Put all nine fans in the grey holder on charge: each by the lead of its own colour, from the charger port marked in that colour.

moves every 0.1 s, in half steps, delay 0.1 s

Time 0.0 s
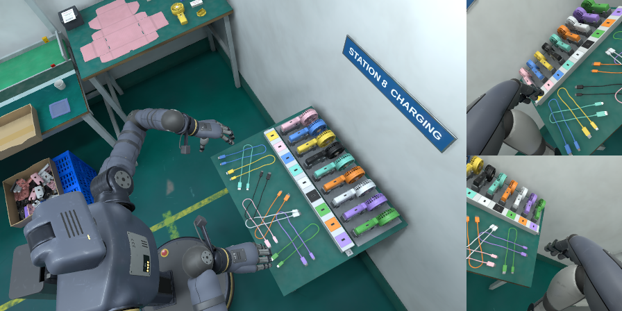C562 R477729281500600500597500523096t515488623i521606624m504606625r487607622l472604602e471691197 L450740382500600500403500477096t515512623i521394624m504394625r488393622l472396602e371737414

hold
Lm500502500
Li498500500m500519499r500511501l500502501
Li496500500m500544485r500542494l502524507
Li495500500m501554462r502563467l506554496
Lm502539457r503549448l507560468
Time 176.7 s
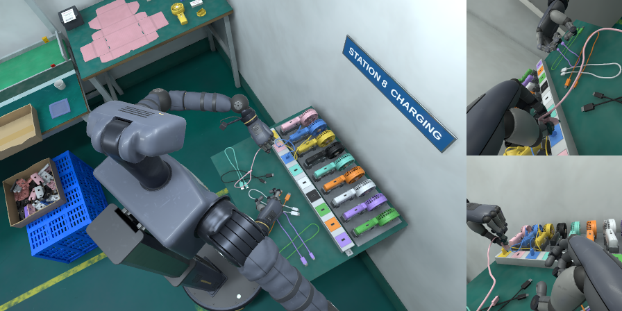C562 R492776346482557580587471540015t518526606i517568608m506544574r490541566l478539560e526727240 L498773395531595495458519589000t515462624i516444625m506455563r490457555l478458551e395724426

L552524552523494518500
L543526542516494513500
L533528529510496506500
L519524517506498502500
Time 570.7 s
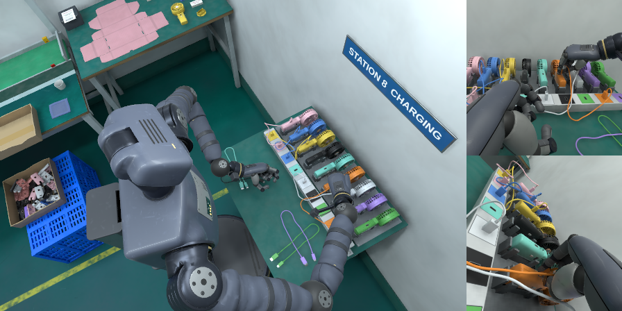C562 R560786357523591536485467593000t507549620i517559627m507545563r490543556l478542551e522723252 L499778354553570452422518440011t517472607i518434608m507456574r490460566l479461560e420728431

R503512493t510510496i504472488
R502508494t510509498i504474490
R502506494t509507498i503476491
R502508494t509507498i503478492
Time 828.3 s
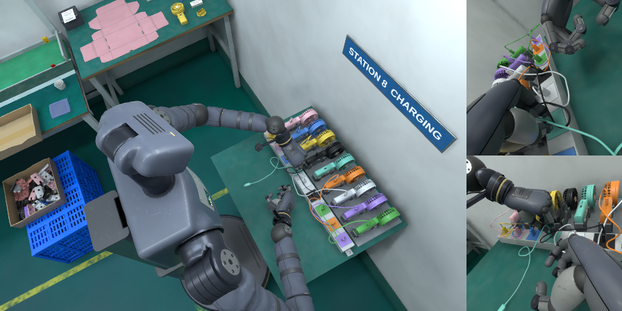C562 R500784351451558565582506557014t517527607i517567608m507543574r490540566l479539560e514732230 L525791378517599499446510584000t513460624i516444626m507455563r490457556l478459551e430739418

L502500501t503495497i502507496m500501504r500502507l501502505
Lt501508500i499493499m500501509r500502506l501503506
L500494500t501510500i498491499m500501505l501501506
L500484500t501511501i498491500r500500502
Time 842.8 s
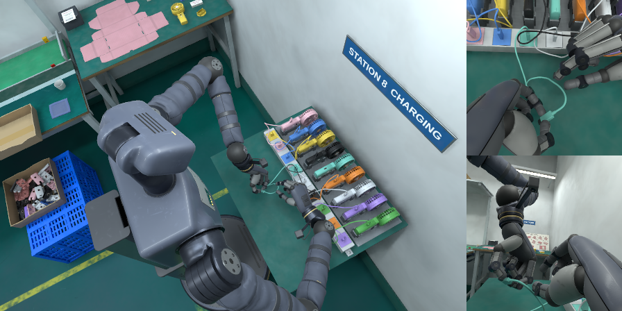C562 R505773350431549552502428570008t515530625i515563625m506543574r490540566l478539560e514738242 L487781349498572430442443442002t518465606i518442608m506455563r490457556l478458551e450699436

R480508516
R481516509
R485520500
R486520492
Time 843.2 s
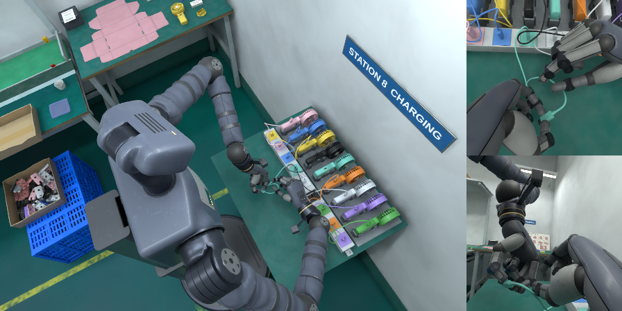C562 R501774353431549552502428570008t515530625i515563625m506543574r490540566l478539560e513740245 L487781349498572430442443442002t518465606i518442608m506455563r490457556l478458551e450699436

R488518486
R492516484 L500500500
R493510486 Li503515491
R493504491
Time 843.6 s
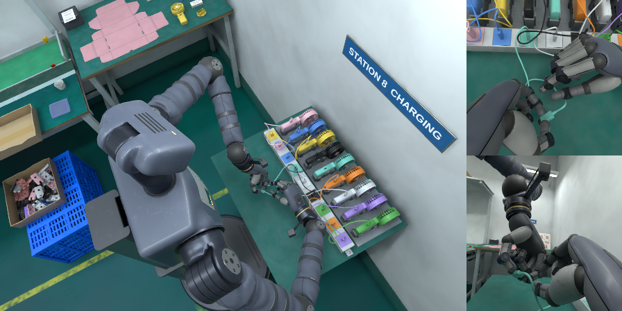C562 R499778351431549553502428570008t515531625i515563625m506543574r490540566l478539560e511741243 L487781349498572430442443442002t518465606i518442608m506455563r490457556l478458551e450699436

hold
hold
hold
R490494492497506503500
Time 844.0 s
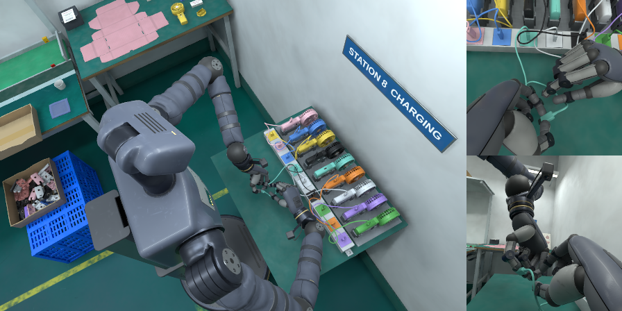C562 R498779350431549553502428570008t515531625i515563625m506543574r490540566l478539560e510741242 L487781349498572430442443442001t517465606i519442608m506455563r490457556l478458551e450699436

R481488483494510504500
R473488482494510504500
R470494488495510502500
R475500498
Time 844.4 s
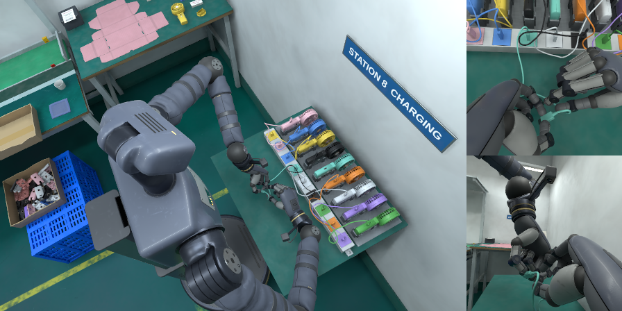C562 R495777347433550555507431572008t515530625i515563625m506543574r490540566l478539560e508740236 L487781349498572430442443442001t517465606i519442608m506455563r490457556l478458551e450699436

R484504506
R491504505
hold
hold
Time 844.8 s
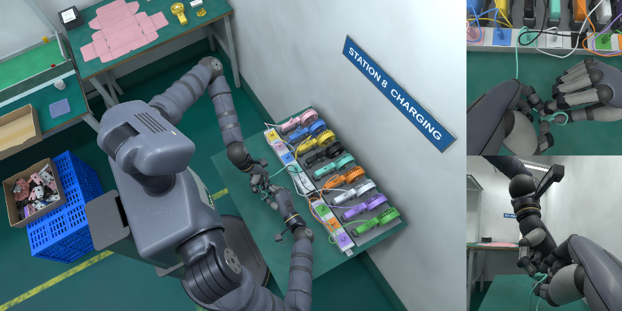C562 R491778347434550556509432572008t515530625i515563625m506543574r490540566l478539560e506741234 L487781349498572430442443442001t517465606i519442608m506455563r490457556l478458551e450699436

hold
hold
hold
Rt500505500i501496500
Rt500506500
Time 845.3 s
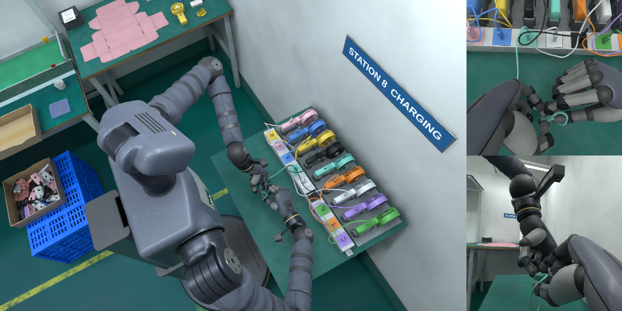C562 R491778347434550556509432572008t515530625i515563625m506543574r490540566l478539560e506741234 L487781349498572430442443442001t517465606i519442608m506455563r490457556l478458551e450699436

Rt500506500i500495500
Rt500505500i500495500
Rt500505500i500495500
Rt500505500i500499500
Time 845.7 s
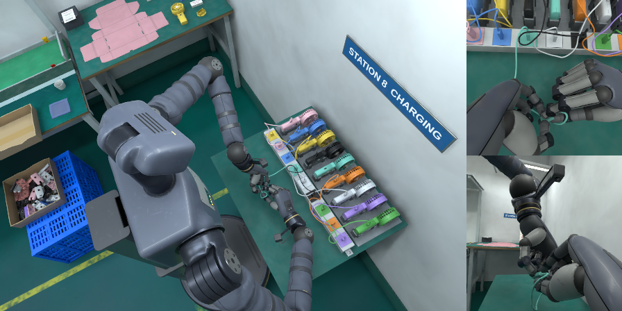C562 R491778347434550556509432572000t515537625i516558626m506543574r490540566l478539560e506741234 L487781349498572430442443442001t517465606i519442608m506455563r490457556l478458551e450699436

Rt500503499i500496499
Rt501508497i502490497m500500499r500500499l501500499
Rt501512496i502486496m500500497r500500497l501500497
Rt501514495i502485495
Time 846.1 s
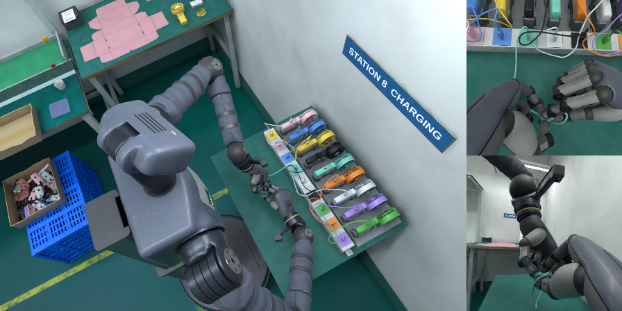C562 R491778347434550556509432572000t515539625i516557626m506543574r490540566l479539559e506741234 L487781349498572430442443442001t517465606i519442608m506455563r490457556l478458551e450699436

Rm500500497r500500497l501500497
Rm500500497r500500497
Rm500500497r500500497l500500498
Rm500500497r500500497l500500498
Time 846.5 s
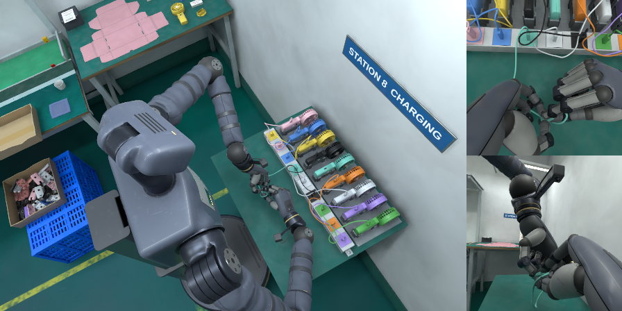C562 R491778347434550556509432572000t515539625i516556626m506543570r490540562l479539556e506741234 L487781349498572430442443442001t517465606i519442608m506455563r490457556l478458551e450699436

Lt503485492i502515489
Rm500500497r500501497l500501498 Lt503489494i502511492
Lt501496499i500504498
Rm500500497l500501498 Lt499501500i498499500
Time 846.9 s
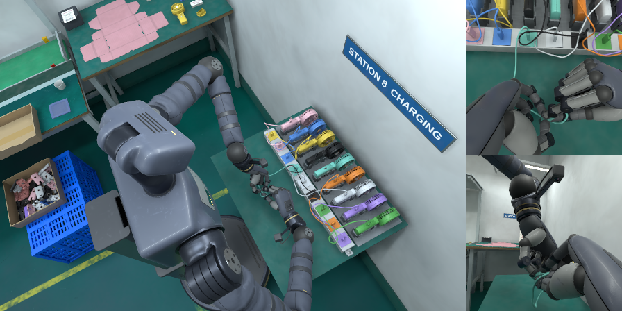C562 R491778347434550556509432572000t515539624i516556626m507544567r490540559l479540553e506741234 L487781349498572430442443442001t518465606i521443608m506455563r490457556l478458551e450699436

Rr499501498 Lt499503500i497498501
Lt499504500i499496500
Rm500501498r500501499l500501499 Lt500504500i499496500
Lt500504500i499494500m500501505r500502504l500501501
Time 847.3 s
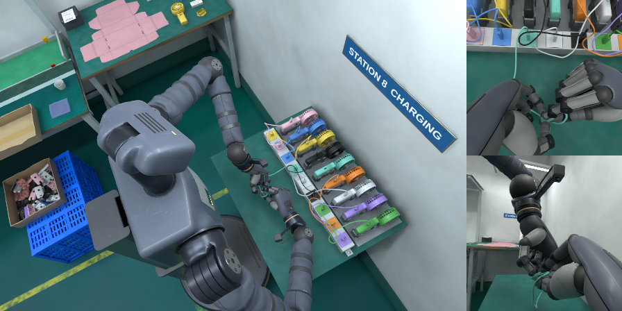C562 R491778347434550556509432572000t514539624i516556626m507544564r490542556l478541551e506741234 L487781349498572430442443442005t517468606i519440608m506455563r490457556l478458551e450699436

Li499496500m500502507r500501503l501502505
Lm500502508r500502507l500501504
Lm500500506r500501504l500501502
L499500502t501500500r500500503l500500502
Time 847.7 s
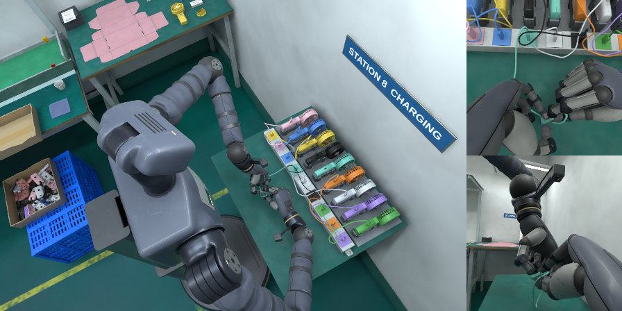C562 R491778347434550556509432572000t514539624i516556626m507545562r490542556l478542551e506741234 L487781349498572430442443442011t517471606i518435608m506457570r490458560l478460555e450699436

L494496515m500500502r500500502e478500510
L489488530m500500501e457498519
L492478544506498496500m500500501r500500502l500500502e452484527
R500498500 L498468556512496492500r500500502
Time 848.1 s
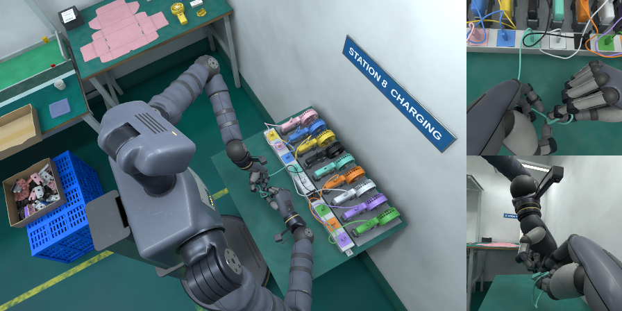C562 R491778347434550556509432572000t514539624i516556626m507545562r490542556l478542551e506741234 L486780352498572430442443442011t518471606i518435608m506457574r490459564l478460557e445699439

R509484499 L509458556521494487500
R520468498 L517454553526490485500r500501501l501500501
R535458504496498490500 L520454550524490484500
R551454513489498480500 L516460544521492487500
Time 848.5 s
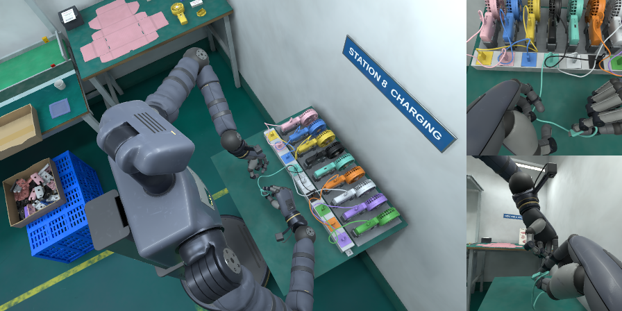C562 R493774347434550556509432572000t514539624i516556626m507545562r490542556l478542551e508739233 L488771364508581441441457432011t518471606i518435608m506456574r490459566l478460559e438693443

R562458522486496472500 L510476528512494492500l500501501
R567466526485494470500
R568472529483496467500
R567478530483496467500
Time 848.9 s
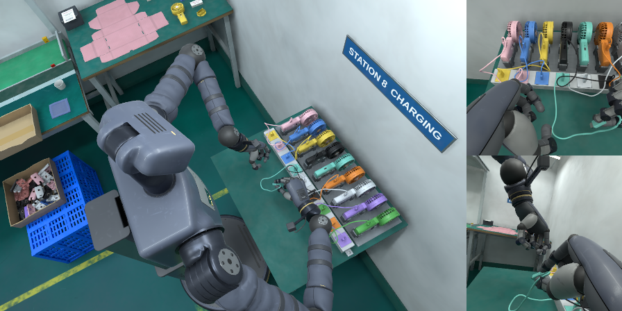C562 R506766351443567548494439579000t514539624i516556626m507545562r490542556l478542551e521728236 L491766371516585450441467426011t518471606i518435608m506456574r490460566l479461560e436690444

R567482532483494467500
R564486533483494467500
R564492533484496465500
R564496533484496465500
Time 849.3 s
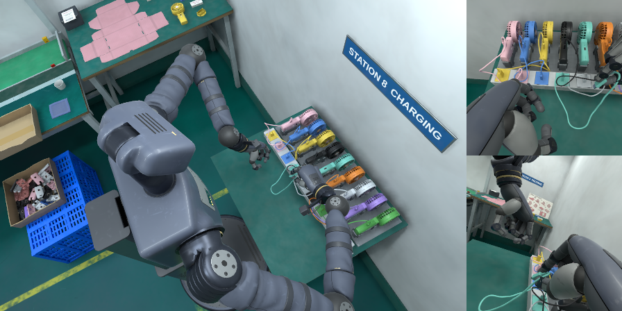C562 R521763358461584537477453585000t514539624i516556626m507545562r490542556l478542551e533716246 L491766371516585450441467426011t518471606i518435608m506456574r490460566l479461560e436690444

R563500535482496466500
R563504535482496466500e525462560
R563510535483494467500
R563516535483494467500
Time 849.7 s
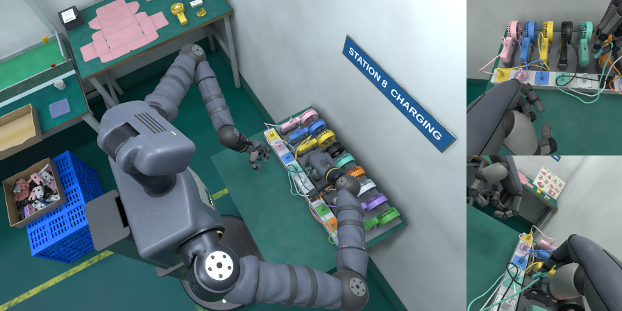C562 R536763365483596524465472589000t514539624i516556626m507545562r490542556l478542551e540706258 L491766371516585450441467426011t518471606i518435608m506456574r490460566l479461560e436690444

R560524534485496468500
R552534531486496470500
R540540523491498481500
R527538513
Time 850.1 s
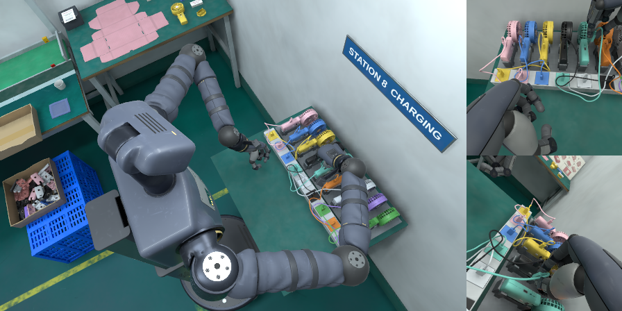C562 R550769372505599512457491590000t514539624i516556626m507545562r490542556l478542551e542702272 L491766371516585450441467426011t518471606i518435608m506456574r490460566l479461560e436690444

R511524505
hold
R500500500501500498500
hold
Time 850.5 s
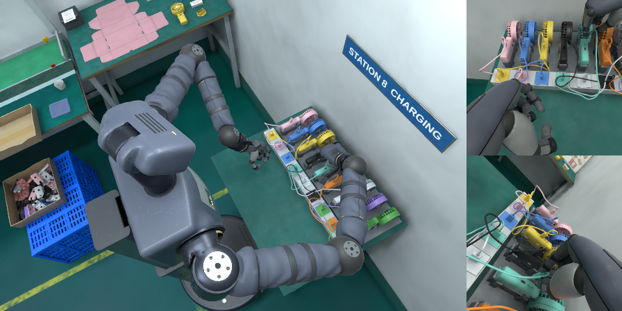C562 R554774374508599511456494590000t514539624i516556626m507545562r490542556l478542551e540705276 L491766371516585450441467426011t518471606i518435608m506456574r490460566l479461560e436690444

R500502500
R500512496503506503500
R500526494507512505500
R501528492507510505500
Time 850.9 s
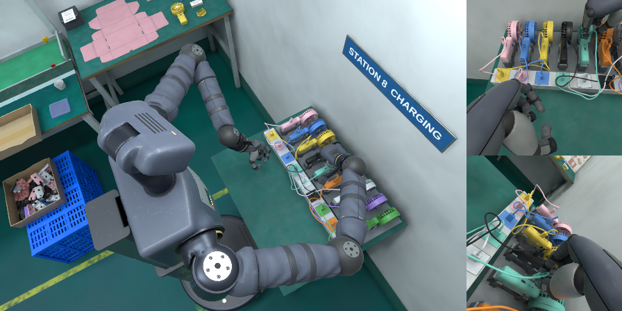C562 R554776374508599511458493590000t514539624i516556626m507545562r490542556l478542551e540705276 L491766371516585450441467426011t518471606i518435608m506456574r490460566l479461560e436690444

R498522495
R499512497502502501500
hold
R500500500
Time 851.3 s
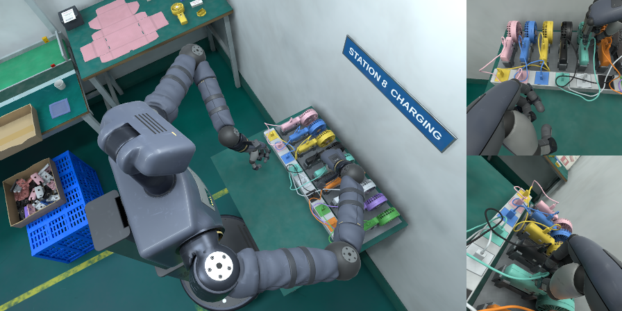C562 R554780373507599514462489592000t514539624i516556626m507545562r490542556l478542551e539709274 L491766371516585450441467426011t518471606i518435608m506456574r490460566l479461560e436690444

hold
hold
R499500502
R500502504
R502506505
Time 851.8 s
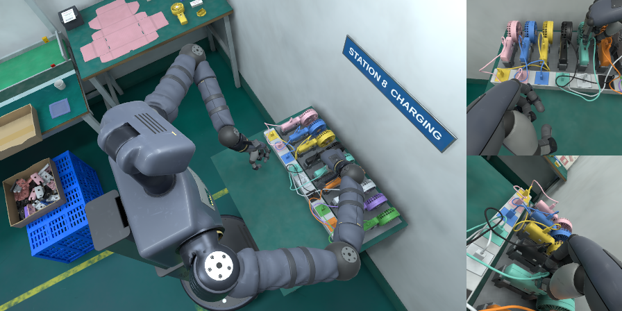C562 R554780373507599514463489592000t514539624i516556626m507545562r490542556l478542551e539709274 L491766371516585450441467426011t518471606i518435608m506456574r490460566l479461560e436690444

R502510505
R500508500
R499508497
hold
